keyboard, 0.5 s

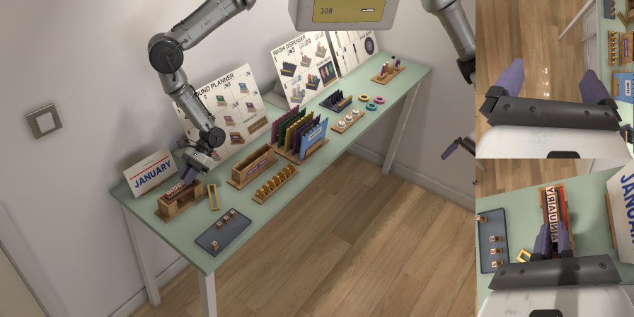R -176 923 959, -52 64 -57, -74 0 67, 13. L 630 726 798, -66 68 -32, -58 -19 79, 94. Camera 1024, 0 66 75, 100 0 0

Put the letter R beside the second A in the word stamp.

R> z16
